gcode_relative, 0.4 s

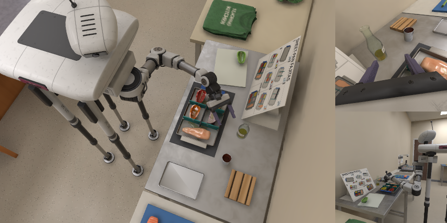R 697 89 90, 64 -57 -51, -67 -75 0, 73. Base. Camera 722 -508 1361, -23 38 -90, 93 37 -8

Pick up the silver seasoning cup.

G91 G1 X12.2 Y-90.4 Z-6.0 A0.8 B1.2 C-4.8 S74.4
